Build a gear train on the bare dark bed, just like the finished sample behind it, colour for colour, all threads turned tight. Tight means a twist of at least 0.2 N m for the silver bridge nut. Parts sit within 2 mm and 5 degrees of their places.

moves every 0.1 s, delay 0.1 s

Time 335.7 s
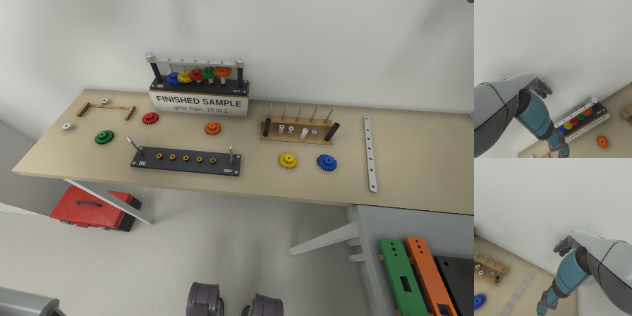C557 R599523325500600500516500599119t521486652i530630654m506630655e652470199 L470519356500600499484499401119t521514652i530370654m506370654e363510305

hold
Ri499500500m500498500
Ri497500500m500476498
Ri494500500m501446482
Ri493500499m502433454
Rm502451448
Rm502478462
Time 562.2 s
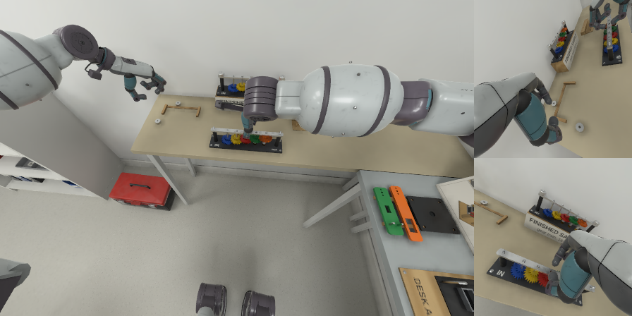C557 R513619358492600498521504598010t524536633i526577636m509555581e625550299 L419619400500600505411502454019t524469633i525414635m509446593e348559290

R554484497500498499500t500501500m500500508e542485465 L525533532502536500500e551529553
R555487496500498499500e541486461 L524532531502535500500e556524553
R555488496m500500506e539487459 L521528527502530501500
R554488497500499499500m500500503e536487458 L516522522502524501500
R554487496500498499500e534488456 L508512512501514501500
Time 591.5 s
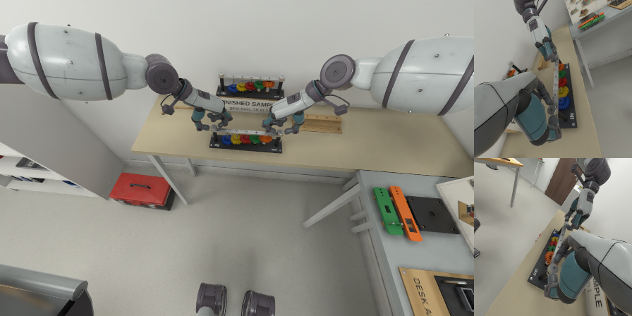C557 R539622355500600500400500499015t524533633i525583635m508554593e641535285 L480624361500600500407499465015t524466634i526417635m508446593e359529307

R499500501500474500500 L500499499501474500500
R499501500500472499500 L499500499501473500500
R499501500500469499500e477506523 L499501499501470500500
R499501500499466499500 L499500499501466500500
R500501501500464498500e470501527 L499500499501463500500
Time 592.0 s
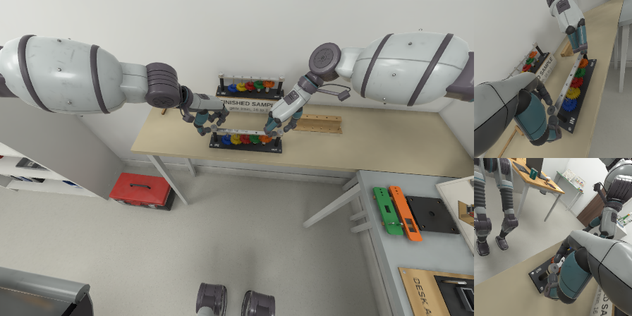C557 R539622355499600500414499450015t524533633i525583635m508554593e631539295 L479624361500600499436499424015t524466634i526417635m508446593e358535306

R500501500500458498500 L499500499500458500500
R500501499500453498500e462497530 L500501499500452500500e527514526
R500501499500448498500e460494529 L500501498500448501500
R500501499500445498500e461491526 L501500498501446502500
R500501499501444498500e463490523 L501500498500444502500
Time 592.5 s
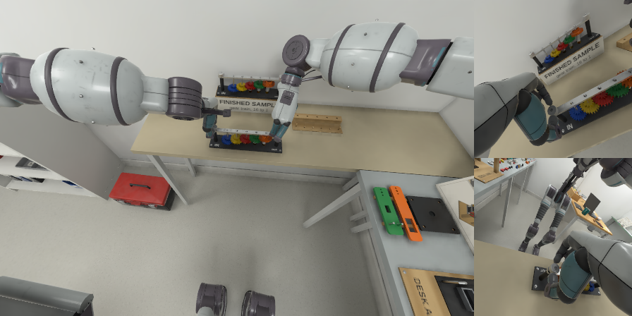C557 R539622354498600500477500403015t524533633i525583635m508554593e614538308 L479624360502600499512499401015t524466634i526417635m508446593e371542318

R500500499501446498500 L501501497500445502500
R501499500501462498500e479490512 L501501498499462503500
R500500500500483497500 L501501498499483503500
R500499501501496498500
hold
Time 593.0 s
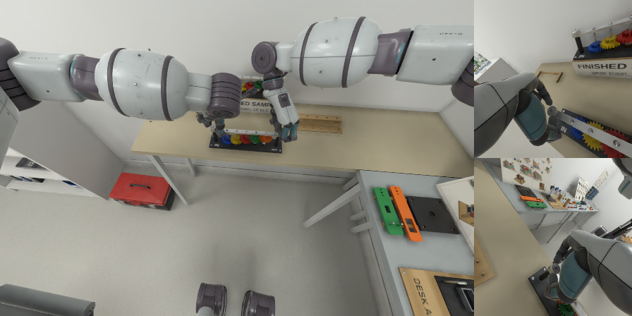C557 R539623354499600499540500408015t524533633i525583635m508554593e606535313 L479624360501600500569499428015t524466634i526417635m508446593e385548327

R501500500
hold
R501501500
R501501500
hold
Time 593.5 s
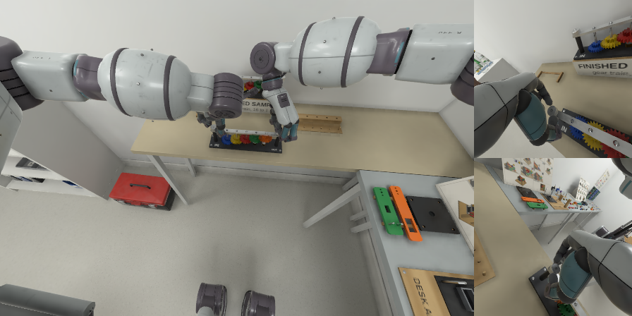C557 R539623354500600500540500408015t524533633i525583635m508554593e606535313 L479624359500600500569500428015t524466634i526417635m508446593e386548327

hold
R500500500500501500500i500499500 L500500500500501500500t500499500i500501500
R500500500500502500500t500504500i501495500 L500500500500502500500t500496500i500505500
R500500500500502500500 L500500500500503500500t500495500
R500500500500503500500t500504500i501495500 L500500500500503500500i501505500
R500500500500504500500t499500500i501495500 L500500500500503500500t500502499i501505500
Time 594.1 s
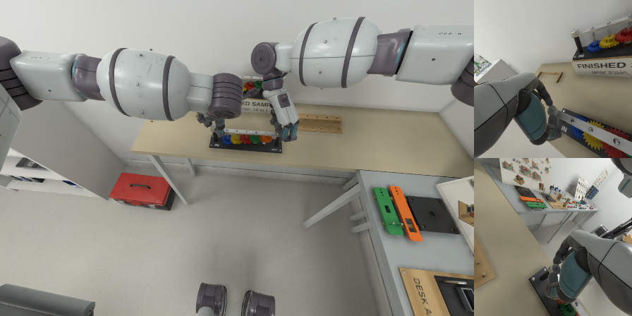C557 R539623354500600500537500407010t524536633i526579636m508554593e607535312 L479624359500600500566500425010t524464634i526421636m508446593e385548327

R500500501500508500500t500499499i500498499 L499500500500507500500t500500499i500503499e494494497
R499500501500524500500t501505498i501494497m500500497 L499501501500525500500t501494496i501507496m500500497
R499500502500543500500t501510496i501489494m500499496e519508489 L500501501500544500500t501488495i502511494m500501496e463483477
R500500502500554500500t501512496i502487494 L500500501500554500500t501488495i502512494
R500500503500556500500t501512496i502486494m500500496e534505478 L500499501500555499500t501487496i502512495m500500496e452484463
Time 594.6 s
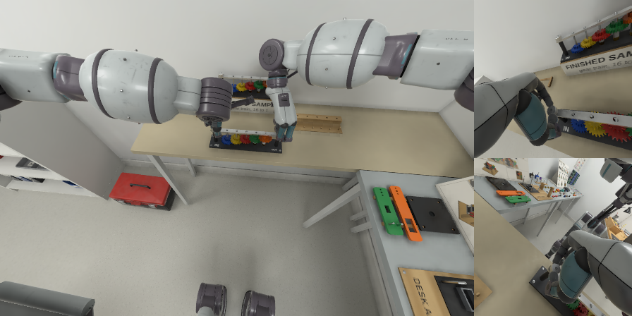C557 R539623354501600501485501401007t525538632i526578635m508554589e614538308 L479625360499600499520500402007t525462632i526423635m508446589e373542319

R500500503500554501500m500500496 L500499501500553499500t501488496i502513494m500500496
R500499504500551501500m500500496e537501472 L500500501500551499500m500500496e465486468
R501499504500545501500t500511495m500500496e534499473 L500500501500545498500m500500496
R501499503500539501500m500500496e530497475 L500500500500539498500
R501499503501535501500 L501501500499535498500m501500496
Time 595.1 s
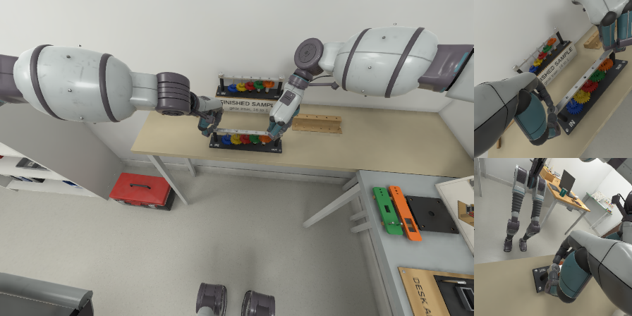C557 R539623355502600499420501440007t525539633i526578636m508554584e631538295 L479624361498600500445499416006t524461632i526422635m508446584e358535307

R501499503501533501500i503485493m500500496e524495477 L501501500499532499500e499482498
R501499503501529501500 L501500500500529499500i503514493m500499497e504475503
R501499503501527501500 L501501500500526500500
R502499503501526501500i502486493m500502499e515490483 L501501500499525500500
R502499503501526501500 L501501500499525500500m500499499
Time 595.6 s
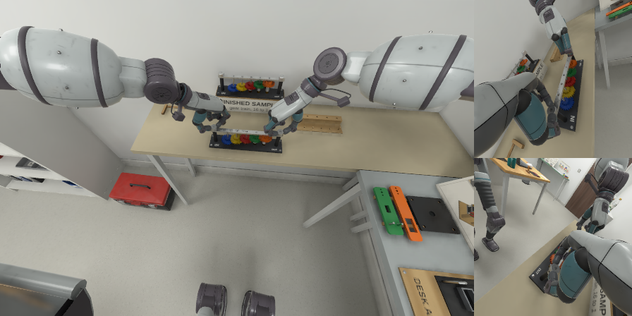C557 R539623355501600499401501490007t526538633i527577636m509554579e640534285 L480624361499600501410500456007t524461632i527422635m509445580e360526308

R502499503501526501500 L501501501499526500500e509501509
R502499503500527500500e508480490 L501501500500527500500
R502499503500527500500 L501501500500527500500
R502499503501527500500 L501501500499527500500
R502498503501525500500 L501501500499525501500e511511511
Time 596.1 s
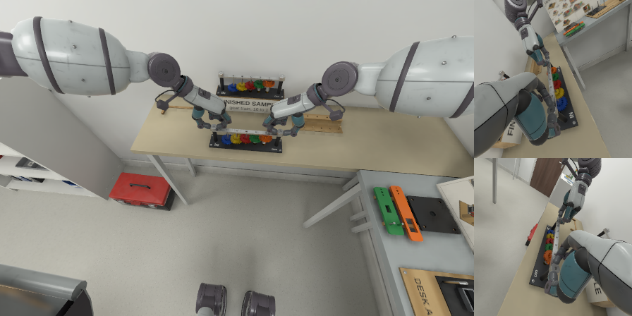C557 R540622354501600499409501541008t526538633i526577635m509556579e644523280 L480624361500600500400500507007t524461632i527423635m509444579e364530312

R503498502500523500500e497476498 L501501500500523501500
R503498502500522500500 L501501500500522501500
R502499502500522500500 L501501500500522500500
R502499501500523500500 L500501500500523500500
R502499501500526500500 L500501500500526501500e520504516
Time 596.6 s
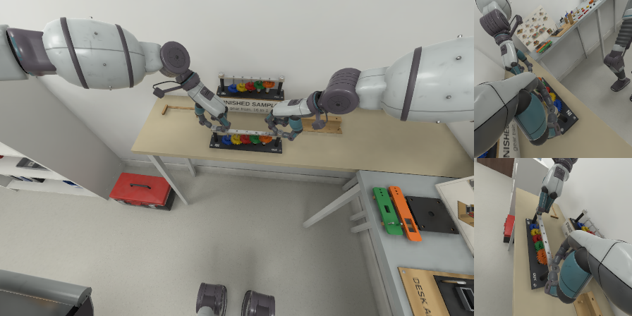C557 R540624355500600499429501570008t526538633i526577635m509556579e644520279 L481625361501600500409501542007t524461632i527423635m509444579e371536318

R503500501500530500500 L501501499500530502500
R503500501500533500500e503521500 L501501499500532502500
R503500501501537499500 L500501499500536501500e531502521
R503500500501542499500 L500502499500542501500
R503500500500547499500e481517524 L500502499500547502500e540498523
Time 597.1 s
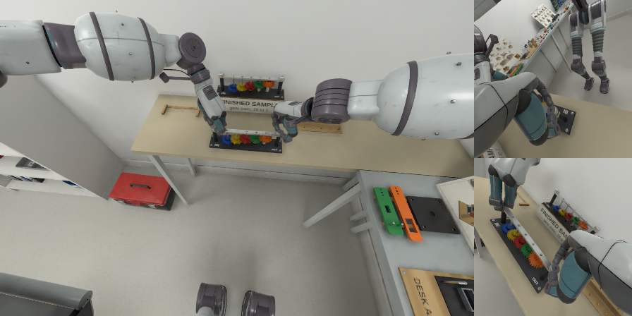C557 R540623355500600500480500598008t526538633i526576635m509556579e644531281 L481624360501600500448500585007t524461632i527423635m509444579e385537328

R503500500500552499500e471513534 L500502498500551502500t503489496i502514493e542495522
R502499499500554499500t498512494 L499502498500554502500
R501499499500555499500e459515539 L499502498501555502500e537492516
R501499499499549498500 L499501499501549502500
R500499499499530498500 L499501500501529502500
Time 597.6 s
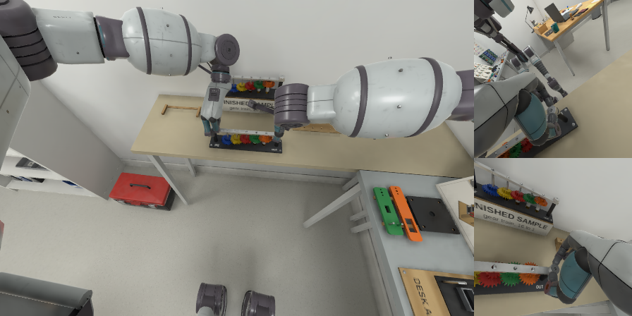C557 R540623354498600501566501575009t525536633i526576635m509556579e627539298 L481624359501600500537500593008t525462632i526423635m509444579e403534336

L499501500501510501500
L499501500501501501500
hold
Rt500509497i502492496 Lt501492498i502509496
R501499499499498500500t500502499i500498499 L499501501500498500500t500498499i500502499
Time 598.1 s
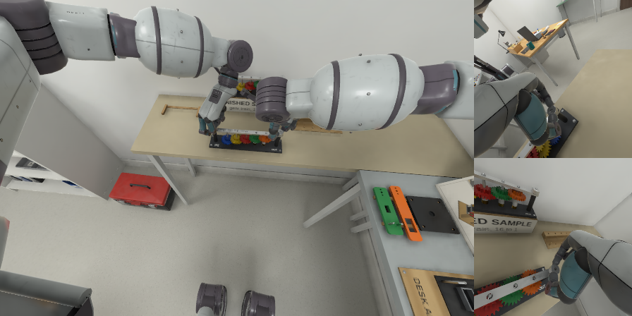C557 R540623354500600501578500562009t524537633i526576635m509556579e624540301 L481624359500600500552500585008t525462633i526423635m509444579e405534337

R501499500499497500500t500499500i500501500 L499501501500497500500t500501500i500499500
R501500500500496500500 L500501501501496500500
R502500500500489501500t500499500i500501500e509493493 L500501501501489500500t500501500i500499500e494499497
R502501501499470501500t500499499 L500501501501470499500i500499500
R501500501499453501500t499496500i499504500e536483468 L500501502500453499500t501505501i500496500e472506489
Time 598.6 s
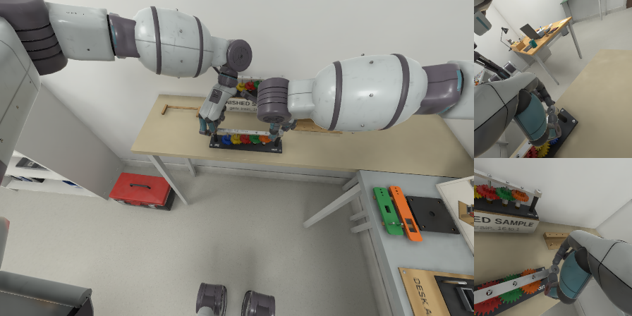C557 R541623354500600500570500571012t525534634i526577636m509556579e628538297 L481624359500600500542500591011t525464633i526421635m509444579e402535336

R501501500500445501500t498495500e542484460 L500501502500444499500
R501499501501444502500t499496499e540484458 L500499503500443499500t501504500
R500500500500446502500t500499499i500503499m500499503 L499499502500446498500t499500500i499498500m500501506
R499499500500449502500t500502500m500499507e525484470 L499499502500450498500t499498500m500500507e456501474
R499499501500456502500t500504501i500502500m500500507 L499498502500457498500t499498500m500500507
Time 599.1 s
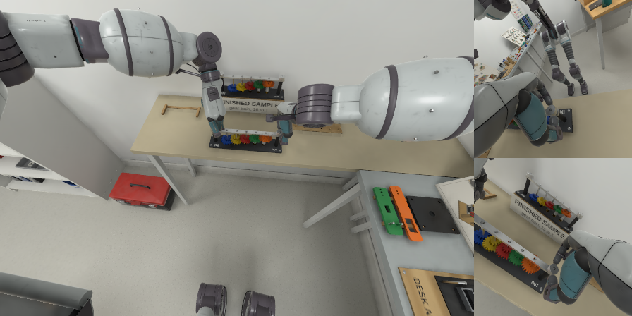C557 R541623355502600499485501599019t524529632i526582635m509555580e644529281 L481625360498600500452499588017t525468633i526417635m509445582e383536327

R499499501500464503500m500500508e507479489 L499498502500464498500m500500507e469496479
R499500500500468503500m500500507 L499500501500468498500m500501506
R499499501500470502500m500499506e494469503 L500499502501470498500m500501505
R499499501500474502500e487464509 L499499501501473498500e485497488
R499498502500478501500e488474509 L499498501501477498500m500500502e488496490
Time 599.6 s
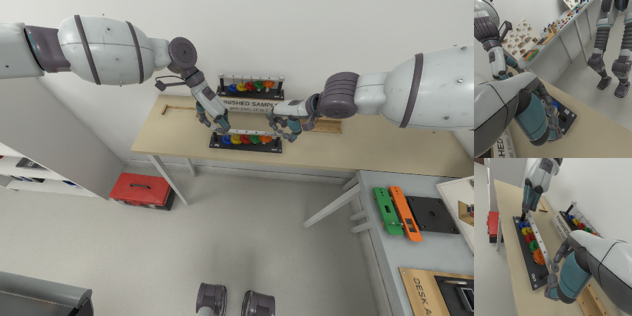C557 R540623355501600500431501573015t524533634i526583635m508554592e642516280 L481625361498600500411499545015t525467633i525417635m509446592e370534318

R500499502500480501500e497500504 L499499500501478498500
R499500502500479501500e505523499 L500498500501479498500
R500500501500479501500e509535496 L500499500500479499500
R500501500500478500500e508542497 L500499500500478499500
R500502500499477500500 L499501499500476499500
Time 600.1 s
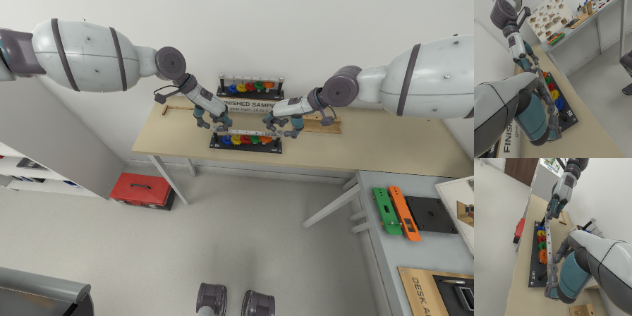C557 R540623356500600500409500542015t524533634i526583635m508554593e644526280 L480625361499600499400499509015t525467633i525417635m509446593e364531313

R499499500500475501500 L498499500501475499500
R498498501500475501500 L499498500501475499500
R499501500500475500500e489515513 L499500499500475500500
R499501501499475500500 L500500499500476500500e496491495
R499500501500476499500 L500499499501476500500
